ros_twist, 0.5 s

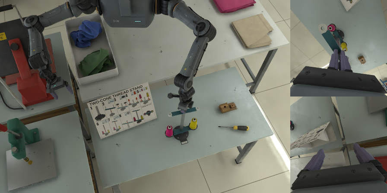R 484 -388 343, 17 28 -94, 27 -94 -23, 94. L 569 354 344, 0 0 -100, -92 40 0, 9. Base. Camera 1384 242 1899, -50 -7 -86, -6 100 -4

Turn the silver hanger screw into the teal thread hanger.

right_twist: {linear: {x: 0.000, y: 0.000, z: 0.000}, angular: {x: 0.00, y: 0.00, z: 0.00}}
right_gripper: {position: 0.094}
left_twist: {linear: {x: 0.000, y: 0.000, z: 0.002}, angular: {x: 0.00, y: 0.00, z: -0.05}}
left_gripper: {position: 0.025}
cmd_vel: {linear: {x: 0.000, y: 0.000}, angular: {z: 0.000}}
